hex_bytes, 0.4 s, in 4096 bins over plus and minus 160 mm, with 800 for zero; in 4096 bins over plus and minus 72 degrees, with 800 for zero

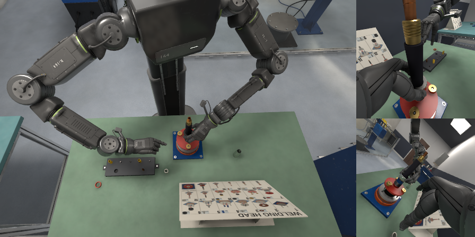R -114 732 243, 37 93 6, 91 -37 15, 59, tips 13 -11 103, 12 85 105, 5 36 63, -8 34 55, -18 33 50. L 30 765 321, -52 82 25, 43 0 90, 38, tips 14 -14 105, 20 -64 105, 5 -65 105, -8 -33 51, -17 -33 46. Base. Camera 936, -2 89 46, 100 2 0

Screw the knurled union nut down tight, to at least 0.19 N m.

7FD7FB8008008008004638008008008008008008008008008008008008008008007FC7F17F373B7FD91CB737E98007F68008008008008008008037F77DA7FA7F27E6800800800
